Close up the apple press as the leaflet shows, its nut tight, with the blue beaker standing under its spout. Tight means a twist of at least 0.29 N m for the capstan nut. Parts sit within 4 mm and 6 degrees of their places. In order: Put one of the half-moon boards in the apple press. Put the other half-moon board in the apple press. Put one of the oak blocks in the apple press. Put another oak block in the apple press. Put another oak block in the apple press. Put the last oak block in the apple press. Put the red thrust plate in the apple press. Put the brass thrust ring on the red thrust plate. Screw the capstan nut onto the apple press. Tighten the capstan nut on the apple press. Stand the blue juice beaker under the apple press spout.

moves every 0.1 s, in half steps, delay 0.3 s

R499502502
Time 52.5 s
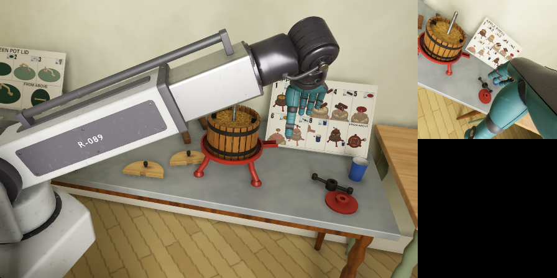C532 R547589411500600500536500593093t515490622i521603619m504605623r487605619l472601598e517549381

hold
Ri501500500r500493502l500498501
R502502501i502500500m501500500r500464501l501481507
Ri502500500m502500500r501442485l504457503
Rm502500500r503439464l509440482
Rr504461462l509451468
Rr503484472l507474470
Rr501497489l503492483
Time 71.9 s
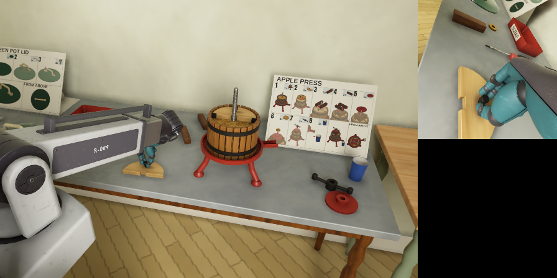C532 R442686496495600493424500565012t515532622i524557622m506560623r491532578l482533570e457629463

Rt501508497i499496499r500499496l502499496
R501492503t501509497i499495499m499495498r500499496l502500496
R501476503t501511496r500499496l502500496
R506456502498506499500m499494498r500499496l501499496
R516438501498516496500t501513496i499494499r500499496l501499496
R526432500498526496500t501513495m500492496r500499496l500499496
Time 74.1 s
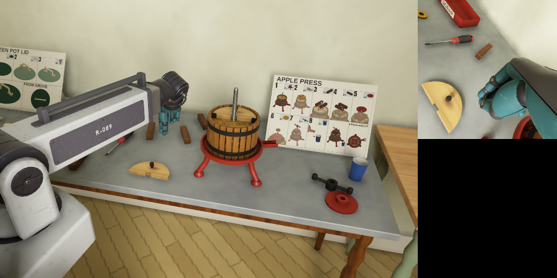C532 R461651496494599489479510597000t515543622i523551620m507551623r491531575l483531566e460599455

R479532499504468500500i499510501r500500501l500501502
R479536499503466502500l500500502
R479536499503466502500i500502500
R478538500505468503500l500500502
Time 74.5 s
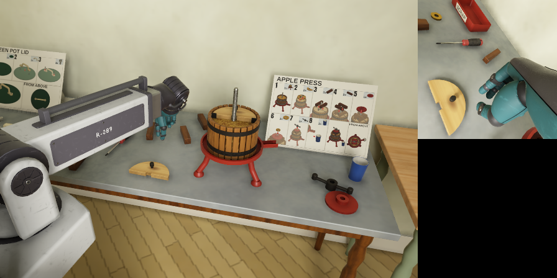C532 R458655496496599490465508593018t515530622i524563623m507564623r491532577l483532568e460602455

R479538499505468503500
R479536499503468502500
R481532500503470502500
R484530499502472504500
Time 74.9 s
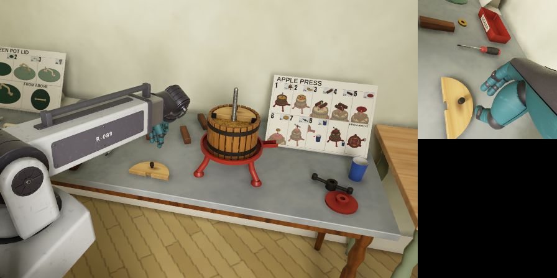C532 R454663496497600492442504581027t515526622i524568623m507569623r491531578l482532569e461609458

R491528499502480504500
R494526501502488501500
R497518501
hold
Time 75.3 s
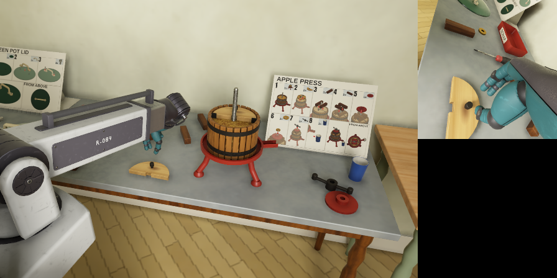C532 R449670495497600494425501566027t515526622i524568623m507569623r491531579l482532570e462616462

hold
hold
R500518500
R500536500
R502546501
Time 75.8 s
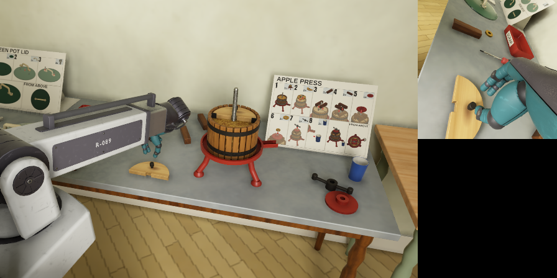C532 R448673495496600495421500561027t515526622i524568623m507569623r491531579l482532570e462619463

R503546499
R501540498
R500530500
R500516500
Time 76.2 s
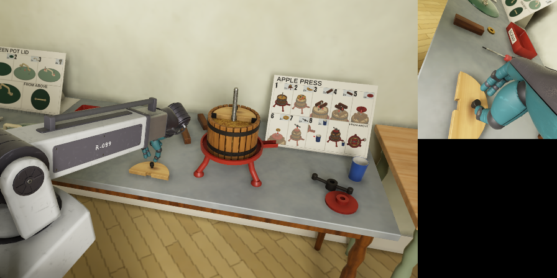C532 R448679495496600495421500562027t515526622i524568623m507569623r491531579l482532570e462624463

R500506500
hold
hold
Rt500504500i500496500m500497500
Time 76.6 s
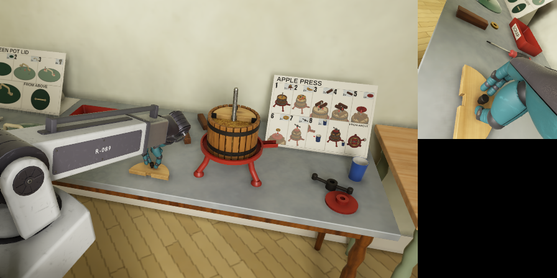C532 R448686495496600495421500562027t515526622i524568623m507569623r491531579l482532570e462629463

Rt500506500i500494500m500495500
Ri500494500
Rt500505500i500494499m500495500
Rt500505500i500495499m500495500
Rt500505500i500496499m500495500
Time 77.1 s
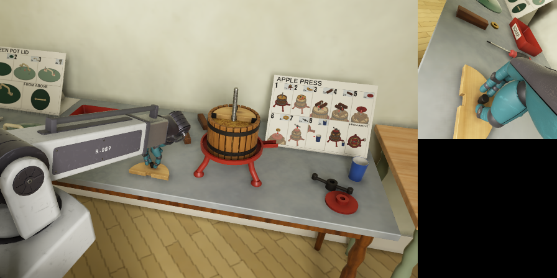C532 R448686495496600495421500562019t515530622i524564623m507565623r491531579l482532570e462629463

Rt500499500i500499500m500495500
Ri500504501m500495500
Rt500507497i499501500m499498498r500500498
Rt501514495i499498499m499497497r500499496l501500497
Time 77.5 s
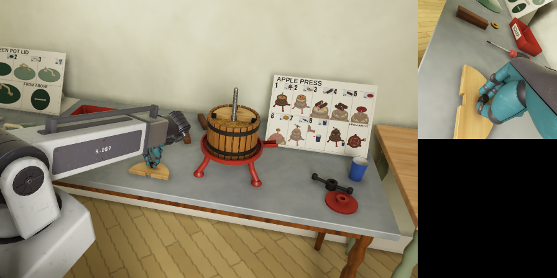C532 R448686495496600495421500562010t515534623i524559622m507560623r491531579l482532570e462629463

R502494501t501511497i499498500m499499499l501499496
R502476501i500498500m500496499r500499496
R504456500500506500500t500507498i499496499m500495498r500499496l501499496
R512442500498514499500t500508497i499494498m500493497r500499496l501500496
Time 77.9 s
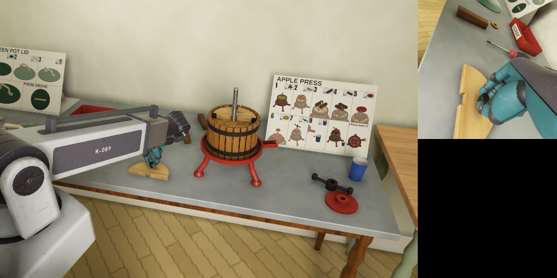C532 R448685495496600495421500562009t516537621i523561622m506559622r491531577l482532568e462629463

R523434501497524498500r500499496l501500496
R531438500497532498500t500511496i499494499r500499496l501500496
R533444500497536498500t500513495m500493497r500499496l501500496
R533450500497536498500t501514494i499493498r500499496
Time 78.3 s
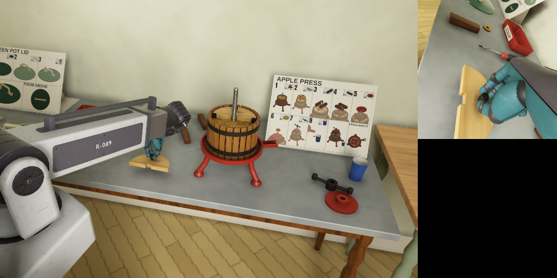C532 R450674495497600494426502567008t516537622i523561622m506559622r491530573l483531563e462621462

R532452499497536498500r500499496l500500497
R533454497497536498500r500500496
R533456497496536500500m499492497r500500496
R535456496496536500500
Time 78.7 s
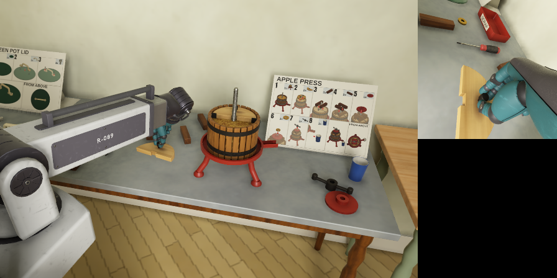C532 R458662495496600493447504585007t515537621i523561622m506559622r492528568l484531558e464609457

R534456495497536498500
R532456494497536498500
R532456494496536500500
R533458493496536500500
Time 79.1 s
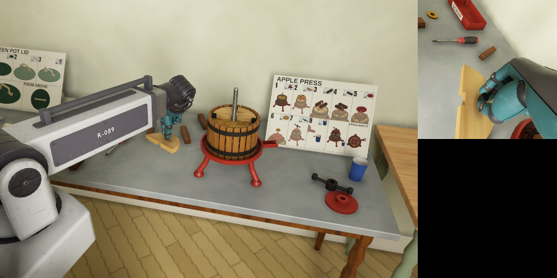C532 R465651494495599491473507596007t515538621i524561622m506558622r492528565l483531556e465600453

R534458491496536500500t500513495i499492498r500501498
R533460490496538500500
R533462490497538501500
R532462487498536499500
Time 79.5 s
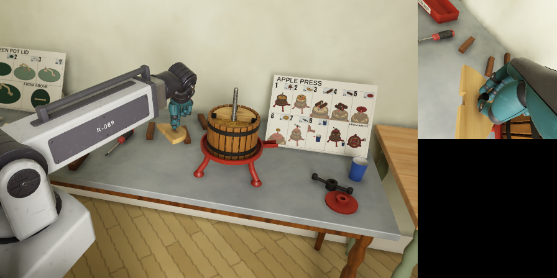C532 R472641493492599490500510599007t516538621i524561622m506558622r492528565l483531556e465591450

R532464487498536499500
R530466486497536501500
R530468486497536501500
R531470484498536499500
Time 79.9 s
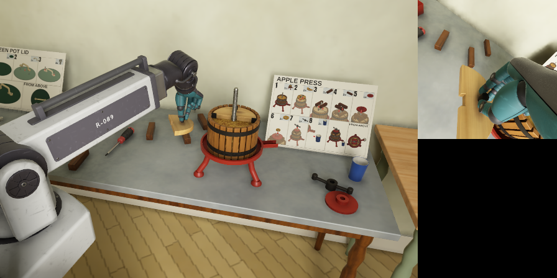C532 R479631490489599491529512595007t515537621i524560622m506558622r492529565l483531556e465584448

R531472484498536499500
R530476483498536499500
R528478482498536499500
R527480479500536500500
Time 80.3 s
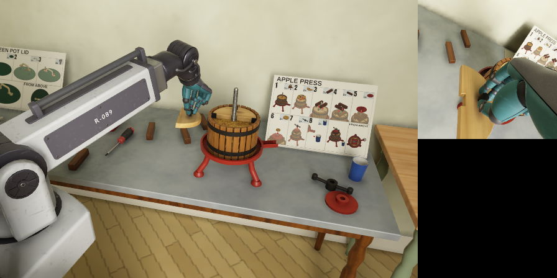C532 R486624487487599493554513583007t515537621i524560622m506558622r492529565l483531556e466577446

R529484481501536498500
R528486482499538497500
R527488484499538497500
R526490486499536497500
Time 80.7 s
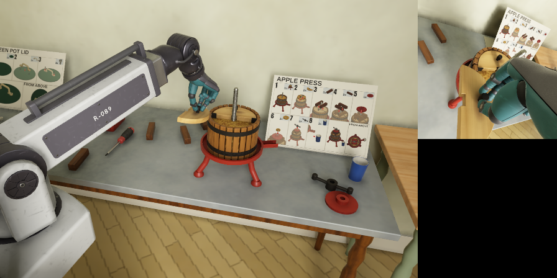C532 R493619483485599497575513565007t515537621i524560622m506558622r492529565l483531556e466573445

R526492486499536497500
R525494487499536497500t501512496i498492498r500500498
R525496490499536494500
R526498493499536494500
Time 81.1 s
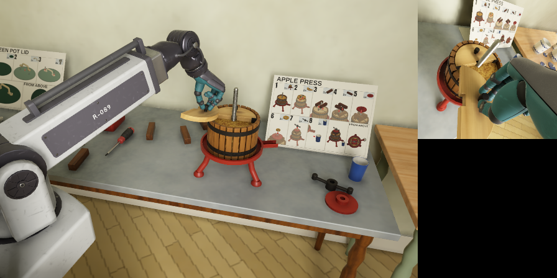C532 R499616479487599502591511541007t515537621i524560622m506558622r492529565l483531556e466570445

R525500497499536497500
R524502499499536497500
R526504504499536494500
R525504509499536494500
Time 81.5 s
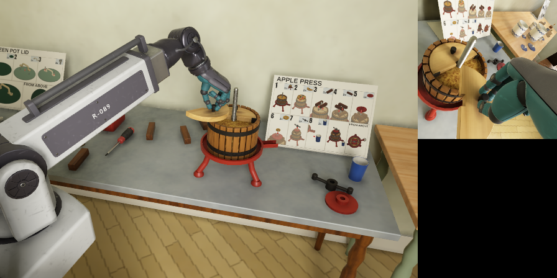C532 R505614477491599506599509511007t515537622i524560622m506557622r492529564l483531556e468569449

R525506513498536496500
R525508516498538496500
R527510522499538494500
R526512526499536494500
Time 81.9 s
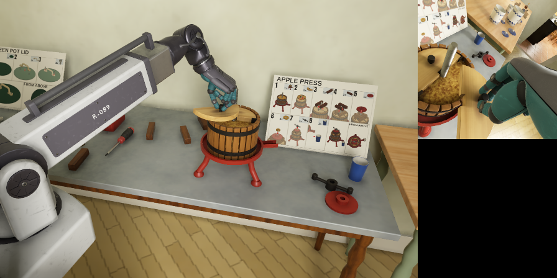C532 R510615479495600507599506486007t515537622i524560622m506557622r492529564l483531556e469570454

R524516529498534496500
R523518531498534496500
R521522527498528496500
R515524521499518497500
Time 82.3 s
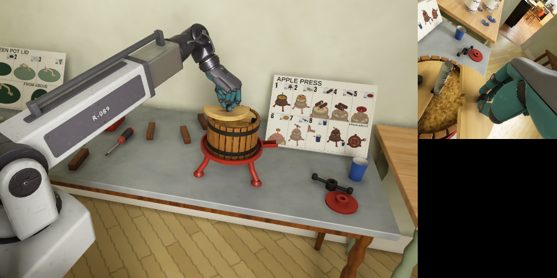C532 R516617484501600507591502459007t515537622i524560622m506557622r492529564l483531556e474572466

R508518514500510500500
R503508507500504500500
R502502501
hold
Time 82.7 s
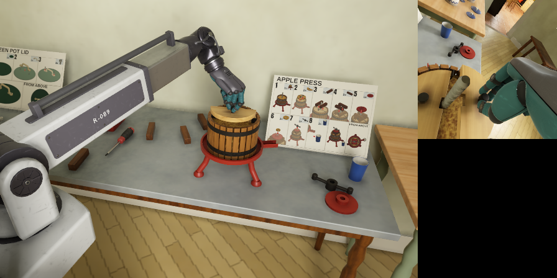C532 R520621489504600506582500443007t515537622i524560622m506557622r492529564l483531556e479575477

hold
R501508503509500494500
R500514504515498488500
R500516504517498487500
R501514506517498487500
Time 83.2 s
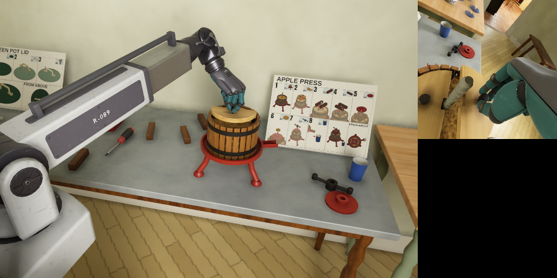C532 R520621489504600506581500442007t515537622i524560622m506557622r492529564l483531556e479576479

R501516503511500490500
R500518500
R500518500498500499500
R498514499496504502500
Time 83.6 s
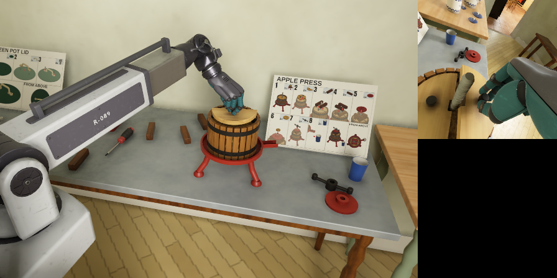C532 R520624491513597518582500443007t515537622i524560622m506557622r492529564l483531556e475580474

R494508501494516501500
R491506504494528501500
R494510506492522505500i498491498m500494497
R500514504492506509500
